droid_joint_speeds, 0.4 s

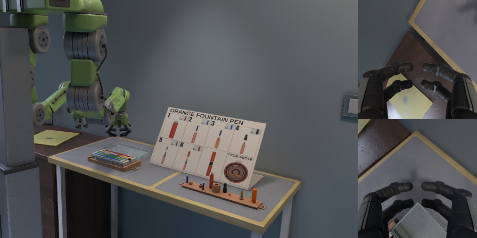R joints -39 -2 50 50 33 -80 93, 504 196 83, 29 44 -85, 84 -54 0, 14, tips 18 -15 130, 18 15 130, -18 15 130, -18 -15 131. L joints 30 -34 44 98 25 -87 46, 440 408 101, 49 29 -82, -48 -70 -53, 14, tips 18 15 131, 18 -15 130, -18 -16 130, -18 15 130. Torso joints 805. Base. Camera -568 -1238 598, 71 67 -23, 69 -72 4

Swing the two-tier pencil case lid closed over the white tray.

[0.00, 0.05, -0.05, -0.04, -0.01, 0.07, -0.02, 0.89, 0.000, 0.000, 0.000, 0.000, 0.000, 0.000, 0.000, 0.000, 0.000, 0.000, 0.000, 0.000, 0.00, 0.00, 0.00, 0.00, 0.00, 0.00, 0.00, 0.89, 0.000, 0.000, 0.000, 0.000, 0.000, 0.000, 0.000, 0.000, 0.000, 0.000, 0.000, 0.000, 0.000, 0.000, 0.000, 0.000]
